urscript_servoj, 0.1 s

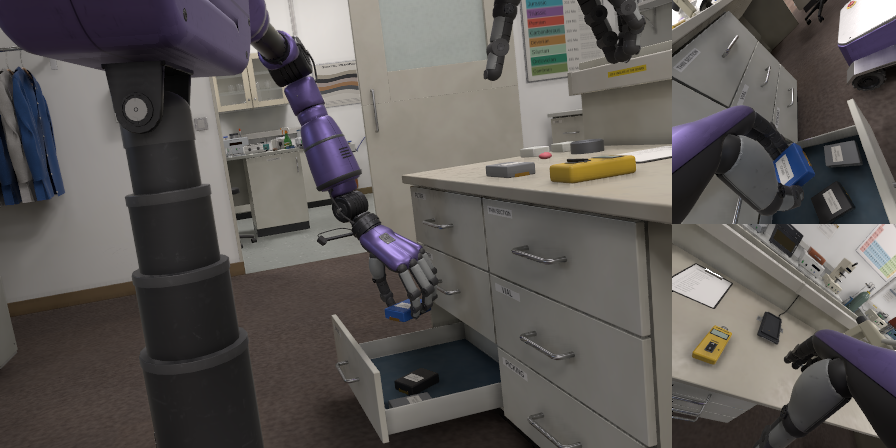R joints 98 6 -87 107 -123 98 -82, 652 118 857, 0 0 -100, 100 0 0, 168, tips 26 -19 216, 37 182 218, 7 183 219, -22 184 213, -49 181 180. L joints 53 80 -123 89 -125 -22 171, 373 726 273, 13 11 -99, -67 74 0, 72, tips 27 -31 218, 37 -130 220, 7 -130 219, -22 -129 213, -49 -128 191. Torso joints 392. Camera 330 -869 780, -7 99 -15, 99 5 -14
servoj([1.7160, 0.1003, -1.5213, 1.8680, -2.1429, 1.7184, -1.4328]) # right
rq_move(0) # right
set_thumb([0.026, -0.019, 0.216]) # right
set_index([0.037, 0.182, 0.218]) # right
set_middle([0.007, 0.183, 0.219]) # right
set_ring([-0.022, 0.184, 0.213]) # right
set_little([-0.049, 0.181, 0.180]) # right
servoj([0.9277, 1.4016, -2.1392, 1.5523, -2.1821, -0.3832, 2.9838]) # left
rq_move(145) # left
set_thumb([0.027, -0.031, 0.218]) # left
set_index([0.037, -0.130, 0.220]) # left
set_middle([0.007, -0.130, 0.219]) # left
set_ring([-0.022, -0.129, 0.213]) # left
set_little([-0.049, -0.128, 0.191]) # left
set_torso([0.392])

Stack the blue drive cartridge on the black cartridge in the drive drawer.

servoj([1.7164, 0.1005, -1.5209, 1.8680, -2.1416, 1.7192, -1.4336]) # right
servoj([0.9140, 1.3889, -2.1333, 1.5386, -2.1692, -0.3820, 2.9670]) # left
rq_move(168) # left
set_thumb([0.027, -0.054, 0.214]) # left
set_index([0.037, -0.116, 0.217]) # left
set_middle([0.007, -0.123, 0.217]) # left
set_ring([-0.021, -0.127, 0.213]) # left
